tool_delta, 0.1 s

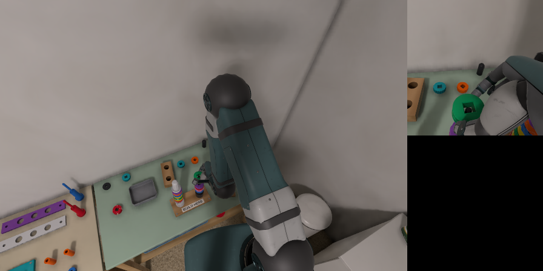R -19 813 419, -47 88 9, 20 0 98, 25, tips 15 19 124, 15 74 125, 6 44 63. Base. Camera 1033, 0 78 63, 100 0 0

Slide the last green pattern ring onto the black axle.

R487500523500500500485t501510498i501489498m500500500 B500500500
